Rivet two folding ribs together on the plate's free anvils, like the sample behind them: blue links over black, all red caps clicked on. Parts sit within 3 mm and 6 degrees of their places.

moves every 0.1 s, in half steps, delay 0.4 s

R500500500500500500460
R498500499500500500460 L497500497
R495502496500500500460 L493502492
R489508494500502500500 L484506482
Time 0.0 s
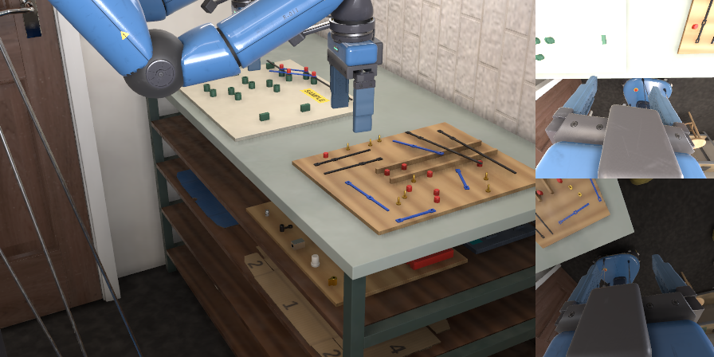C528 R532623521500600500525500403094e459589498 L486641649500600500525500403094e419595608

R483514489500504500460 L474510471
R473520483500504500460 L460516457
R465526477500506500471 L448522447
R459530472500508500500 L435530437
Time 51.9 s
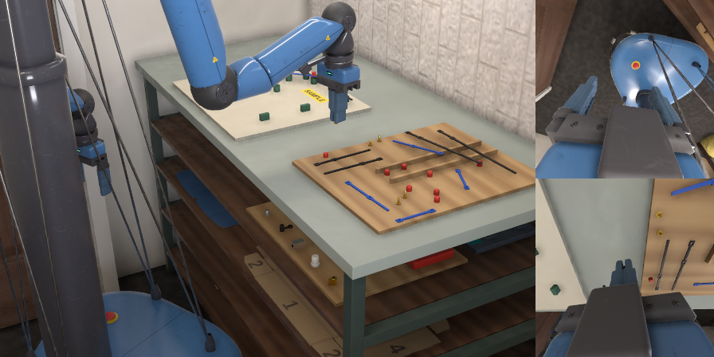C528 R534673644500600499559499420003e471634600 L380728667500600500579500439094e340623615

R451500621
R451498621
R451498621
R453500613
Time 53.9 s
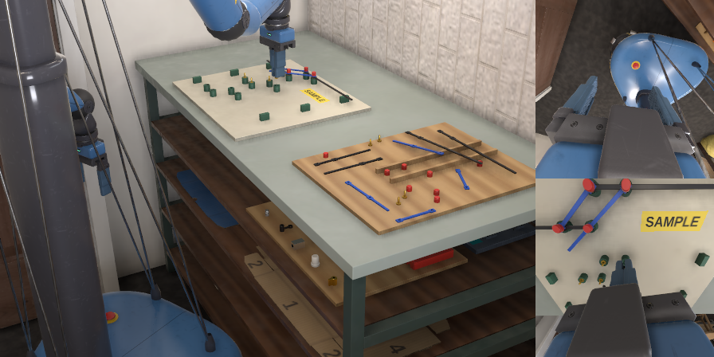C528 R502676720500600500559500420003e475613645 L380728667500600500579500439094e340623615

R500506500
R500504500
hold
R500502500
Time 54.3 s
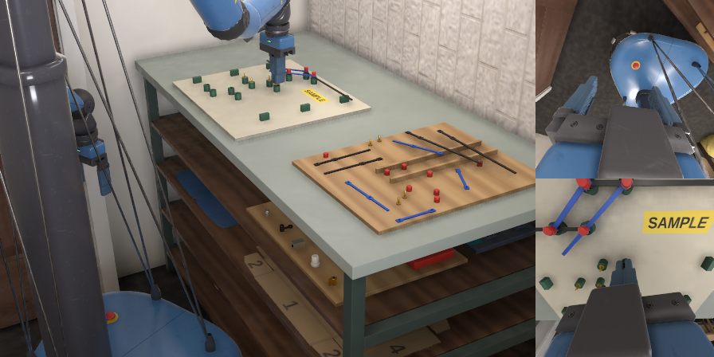C528 R502679720500600500559500420003e475613645 L380728667500600500579500439094e340623615

hold
hold
R500500500500500500519
hold
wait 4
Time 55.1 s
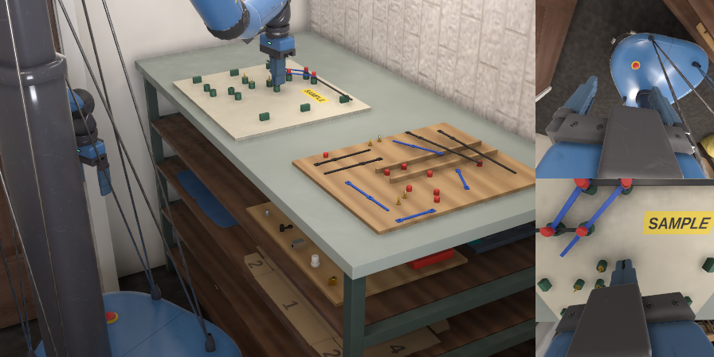C528 R502680720500600500560500420003e475613645 L380728667500600500579500439094e340623615

hold
hold
R500492500
R501484498
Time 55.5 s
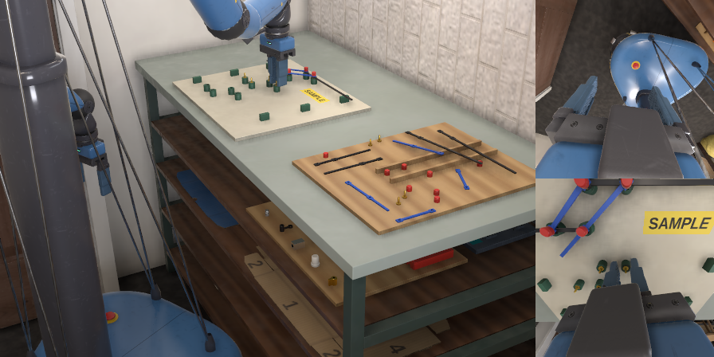C528 R502680720500600500560500420022e475613645 L380728667500600500579500439094e340623615

R500478494
R503476486
R507478467500502500500
R511484449
R516492427500502500500
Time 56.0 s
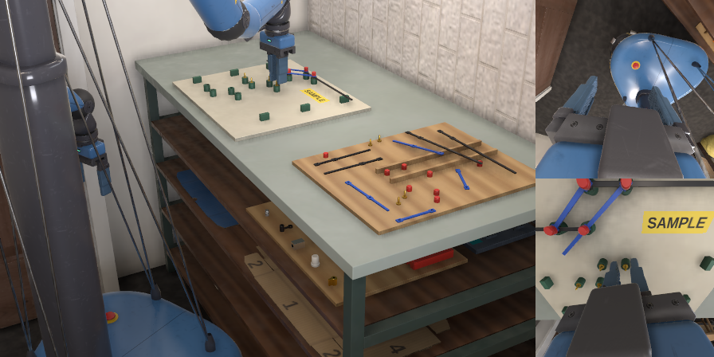C528 R502677719500600500560500420022e475614644 L380728667500600500579500439094e340623615

R521498408500504500500
R525502390
R528502381498504499500
R526500378498504499500
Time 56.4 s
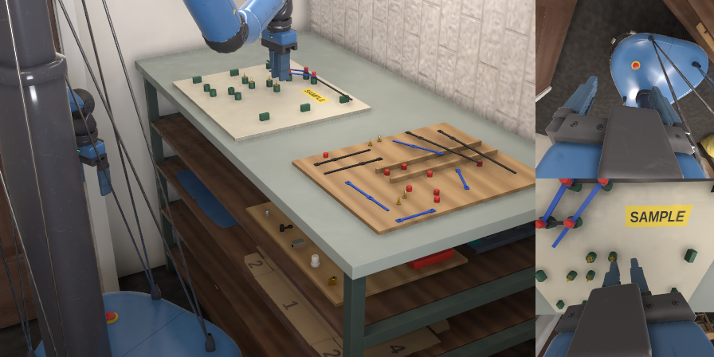C528 R505673709500600500558500419022e474621635 L380728667500600500579500439094e340623615

R527500376498504499500
R527500376497506501500
R527502376
R529502377500504500500
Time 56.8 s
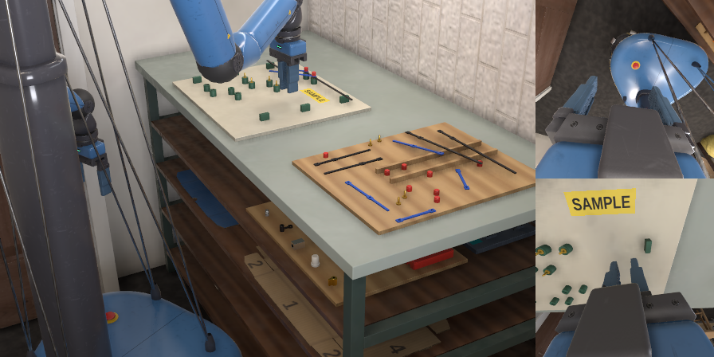C528 R510673683500600501556500417022e471631615 L380728667500600500579500439094e340623615

R530502375500504500500
R530500375498504499500
R529500377498504499500
R527502382498504499500
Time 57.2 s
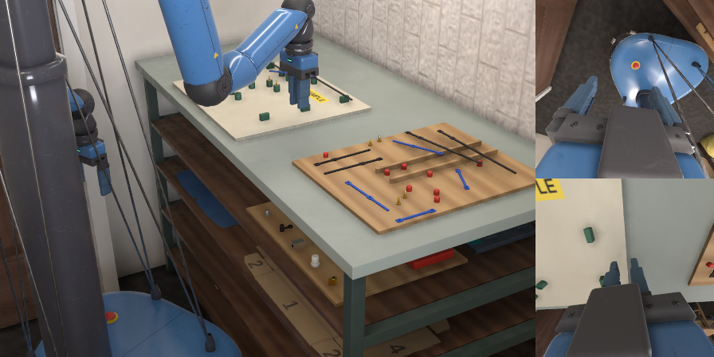C528 R516674656500600501553501415022e465636598 L380728667500600500579500439094e340623615

R524502392498504499500
R521508406498504499500
R519514420498504499500
R515518437
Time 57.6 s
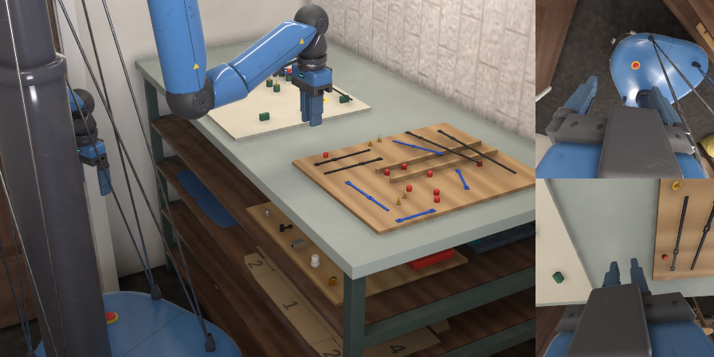C528 R522673629500600501550501414022e457637589 L380728667500600500579500439094e340623615

R513518456
R509514473
R504510487498502499500
R502504494
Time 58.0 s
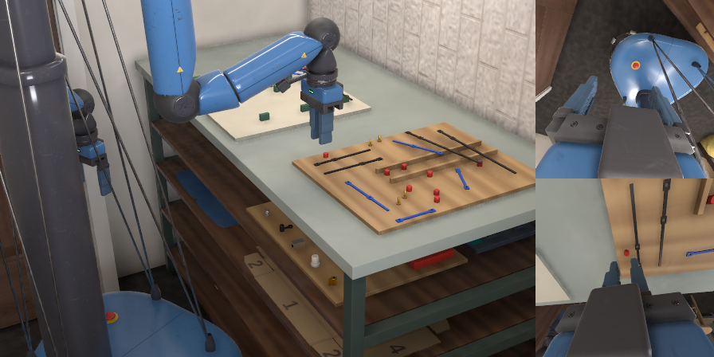C528 R526676612500600501548501412022e453637587 L380728667500600500579500439094e340623615

hold
R500500500
hold
hold
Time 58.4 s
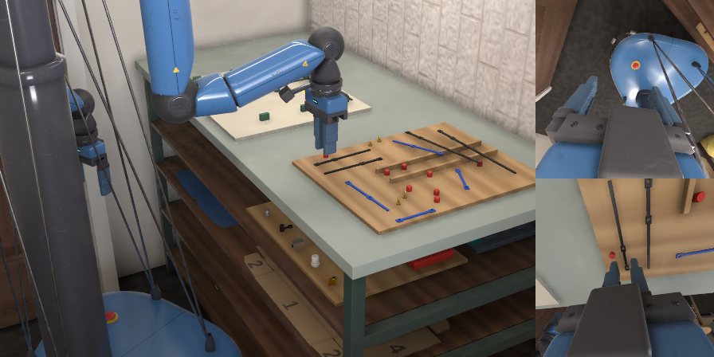C528 R527678608500600500548500412022e452637587 L380728667500600500579500439094e340623615

R503500503
R511500506
R525500513
R535500520
R535498520
R530498517
R520500511
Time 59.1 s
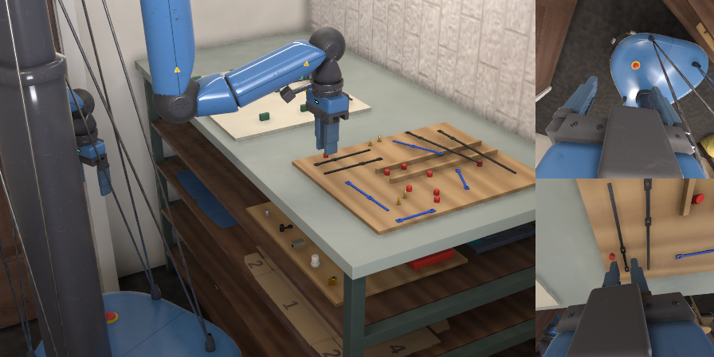C528 R529678609500600500548500412022e455637587 L380728667500600500579500439094e340623615

R509500505
R504498501
hold
R500500500
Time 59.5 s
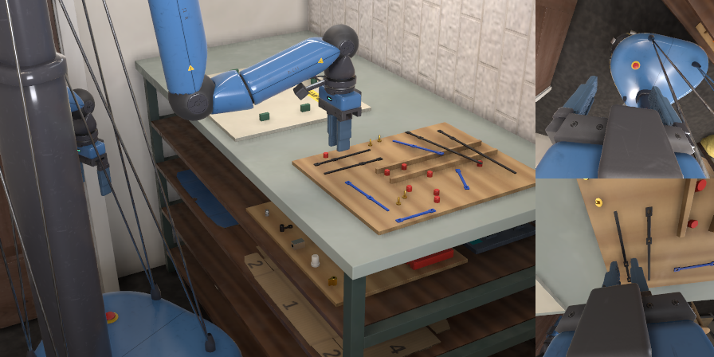C528 R536678613500600500548500412022e462637590 L380728667500600500579500439094e340623615

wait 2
R494500498
R489500494
R477498486
R465498480
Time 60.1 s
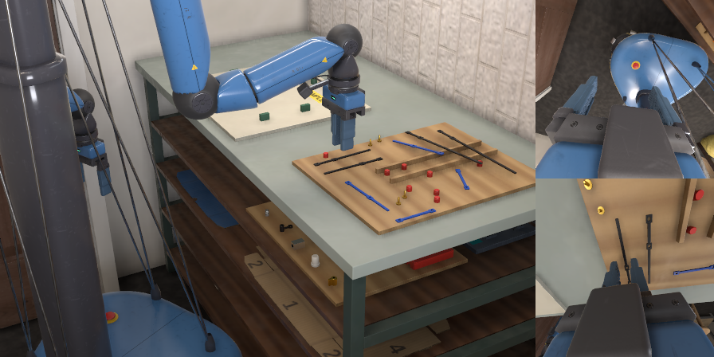C528 R537678613500600500548500412022e462637590 L380728667500600500579500439094e340623615

R462500481
R470500483
R480500489
R489500494
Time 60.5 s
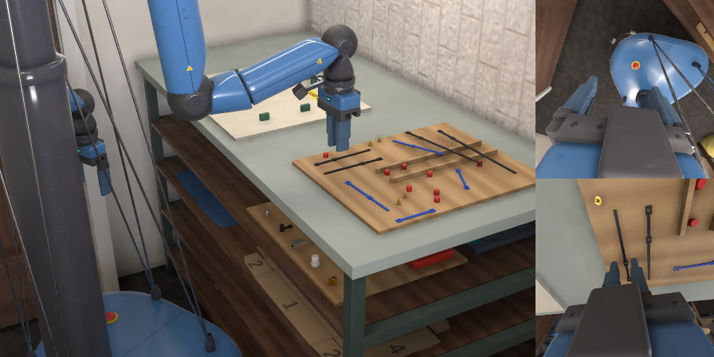C528 R532678611500600500548500412022e457637588 L380728667500600500579500439094e340623615

hold
hold
hold
R505500504
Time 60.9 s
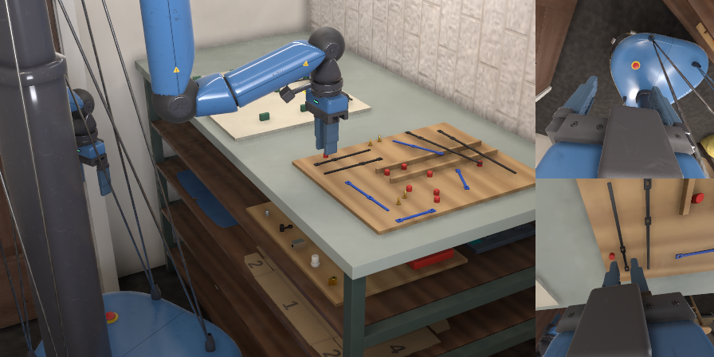C528 R527678608500600500548500412022e452637586 L380728667500600500579500439094e340623615

R511500506
R523500512
R536500519
R537498521
R532498517
